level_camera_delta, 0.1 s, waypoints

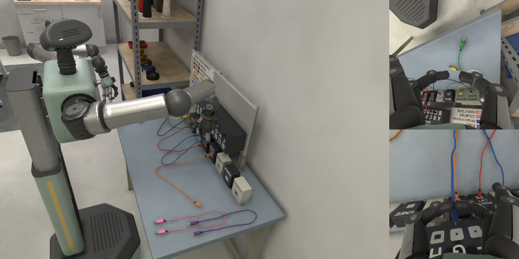R 106 846 1082, -8 100 7, -35 -9 93, 0, tips 0 -10 129, 23 77 145, 0 8 131, -23 78 145. L -442 871 1491, 36 92 -14, 15 9 98, 16, tips 0 18 129, 23 -101 131, 0 -16 130, -23 -103 129. Base. Camera 1020, 4 59 81, 100 -8 0

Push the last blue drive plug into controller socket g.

R506499502501500500500t500513492i500500500m500480485r500501500 L500500500500499500499t500500500i500498498m500499500r500499500 B500500500
